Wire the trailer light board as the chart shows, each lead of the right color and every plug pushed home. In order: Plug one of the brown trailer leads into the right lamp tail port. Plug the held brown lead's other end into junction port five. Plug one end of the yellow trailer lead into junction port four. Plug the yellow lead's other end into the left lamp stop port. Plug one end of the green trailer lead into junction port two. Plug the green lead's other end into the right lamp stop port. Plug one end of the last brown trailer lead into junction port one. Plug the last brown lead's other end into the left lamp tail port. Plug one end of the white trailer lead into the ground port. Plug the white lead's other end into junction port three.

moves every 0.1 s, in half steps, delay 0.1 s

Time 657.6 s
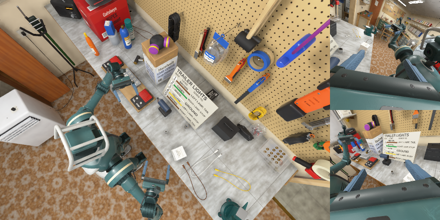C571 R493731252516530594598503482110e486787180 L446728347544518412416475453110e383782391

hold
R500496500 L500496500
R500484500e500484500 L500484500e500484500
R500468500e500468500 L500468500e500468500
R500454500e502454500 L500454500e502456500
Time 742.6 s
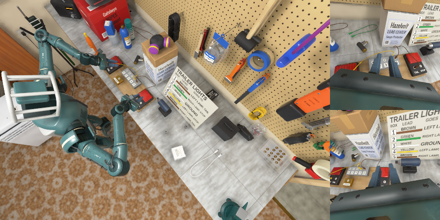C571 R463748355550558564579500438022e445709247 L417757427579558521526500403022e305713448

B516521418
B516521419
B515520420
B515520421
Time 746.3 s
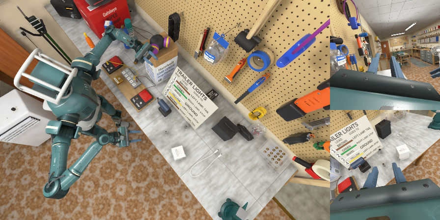C571 R465746291581557514517500402040e374710224 L487684385555472422431537438030e407730475

R498500498 L505494620512494528500
L502514624515492535500
R500500498 L500532622518490539500
L499546619520488542500
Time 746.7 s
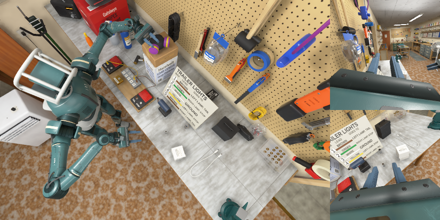C571 R465746290581557514517500402040e373710223 L489682412562491422426527438030e397728479

R500502498 L495556615520488542500
R500502498 L490566612521486544500
L486574609523486544500
L485580605523486544500
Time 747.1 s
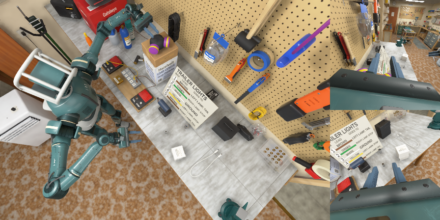C571 R465746290581557514517500402040e373710223 L487694437567523429426513434030e392729481

R500502500500498500500 L484588599523486544500
L481592594525486545500
R500502498 L477596591525486545500
L476600587525488545500
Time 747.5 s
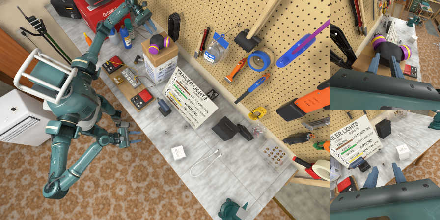C571 R465747290581557515518500402040e373711223 L483713460561556443431501427030e392729481

L474606585525488545500
R502500500 L473606579525486545500
L469606576525486543500
R500500498 L468606572526488541500
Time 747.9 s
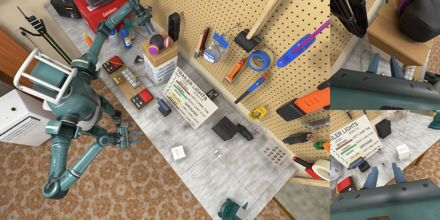C571 R465747290581557515518500402040e373711223 L477735479542582461440493420030e393729481

R500502498 L466608569526488541500
L465610565525486543500
L466610561526486541500e511500494
R502500500 L464612557524488540500
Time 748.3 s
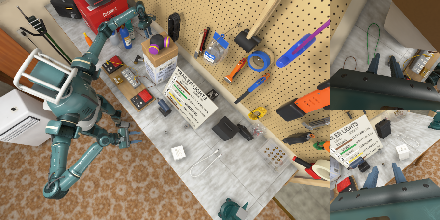C571 R465747289581557515518500402040e373711223 L470759494517597481451491413030e394731480

L463610553524488538500
L462616546526488541500
R500502498 L465610541524488538500
L469594531521490532500
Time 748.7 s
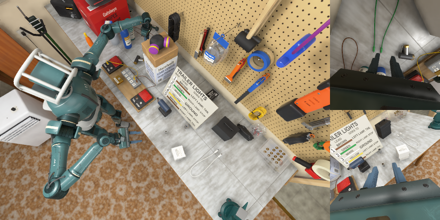C571 R465747290581557515518500402040e373711223 L462784505487599499462494408030e399733479

L474576524516492525500
R502500500 L483554515511494518500
L493536507508496511500
L498516502
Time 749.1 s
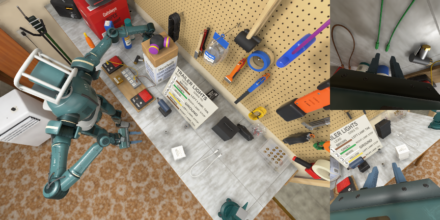C571 R465747289581557515518500402040e373711223 L457801511467594510469499405030e408737475

hold
R498500500 L500500500500500500500
hold
hold
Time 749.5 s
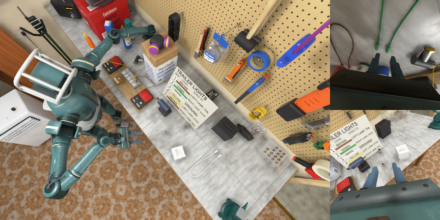C571 R465747289581557515518500402040e373711223 L456804511464593511470500405030e409738474

L495516503500504500500
L489534506500508500500
L486542502500512500500
L487540496500512498500
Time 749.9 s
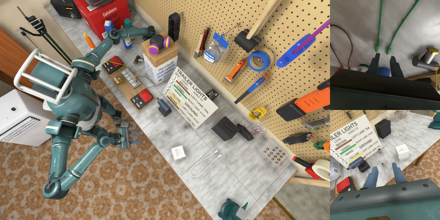C571 R465748289581557515518500402040e373711223 L455807512464593512467500405030e409739474

L489528490500502500500
L494518489500494500500
L499518492500494500500
L500520498
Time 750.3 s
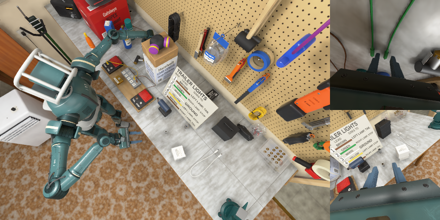C571 R465747289581557515518500402040e373711223 L453814510465593513465500406030e406740475

L500516498
L500512500
L500510500
L500514500
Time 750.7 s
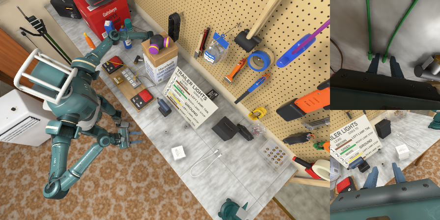C571 R465747289581557515518500402040e373711223 L453817510465593513466500406030e407741475

hold
hold
L502506500500500500471
L504500501
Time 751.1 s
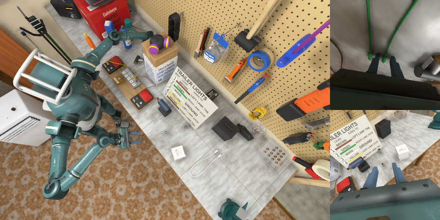C571 R465748289581557515518500402040e373711223 L453817510465593513466500406029e408742474

hold
hold
hold
hold
hold
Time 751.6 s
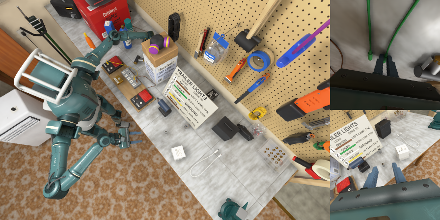C571 R465747289581557515518500402040e373711223 L454817510465593513466500406011e408742474

hold
L502484498500496500500
L505468497500492498500
L510458491499484494500
L514452488497476491500
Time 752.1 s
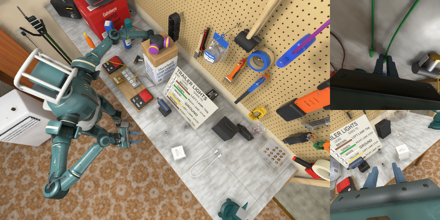C571 R465747289581557515518500402040e373711223 L454812509465593511470501405011e407740475

L519446485498470489500
L523440484500466488500
L526434480501462484500
L528432478501458482500
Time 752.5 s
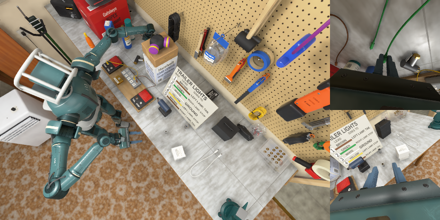C571 R465747289581557515518500402040e373711223 L459800506472596503494502400011e405737476

L532428477502454478500
L534424475502454476500
L534422475504454474500
L534422475506454475500
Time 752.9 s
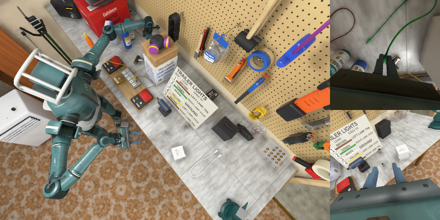C571 R465747289581557515518500402040e373711223 L466783501489599498528501404011e401733478

L534420475508456473500
L534418475511458471500
L530412477513460468500
L526410478518462466500
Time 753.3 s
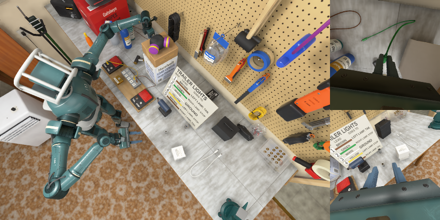C571 R465748289581557515518500402040e373711223 L473765495509599505558499418011e397731480

L519404481520466467500
L513400482522470467500e490486500
L505396485526474468500
L494388489532478467500
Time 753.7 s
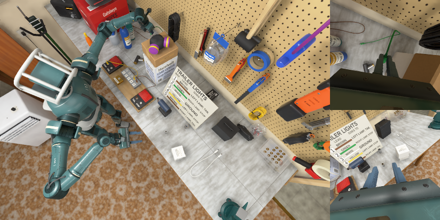C571 R465748289581557515518500402040e373711223 L477744491530592526576494435011e394729480

L481382491536484467500
L473376492538488468500
R500500502500498500500 L463370492540494468500
R502500502 L455366493544498469500
